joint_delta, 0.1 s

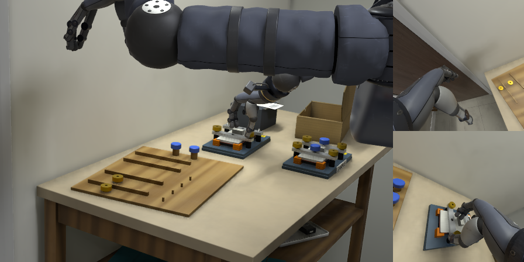R joints 35 87 -73 103 12 -42 102, 457 -563 69, 16 -12 -98, 79 -57 20, 44, tips 17 14 125, 24 73 125, 6 73 126, -10 40 66, -22 39 59. L joints 86 13 -67 86 49 -97 62, 610 -2 358, 0 0 -100, -100 0 0, 96, tips 15 12 123, 21 -106 124, 4 -106 125, -13 -107 122, -28 -104 102. Torso joints 750. Base. Camera 72 1142 578, 28 -92 -29, -95 -30 6

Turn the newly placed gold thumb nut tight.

R511484511450530527459492t501508500i500500500m500500500r500500500l500500500 L500500500502500499501500 B500500500
